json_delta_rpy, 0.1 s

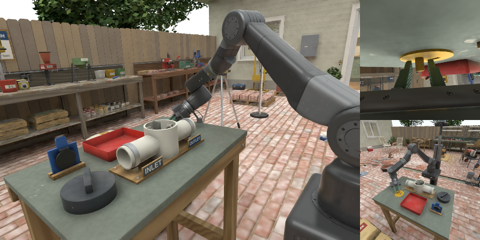R 762 -77 22, 46 68 -57, -82 57 0, 28. Base. Camera 71 542 332, 66 -69 -29, -73 -68 -5

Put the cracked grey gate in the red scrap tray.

{"arm": {"position": {"x": -1.0, "y": -0.8, "z": 6.4}}}
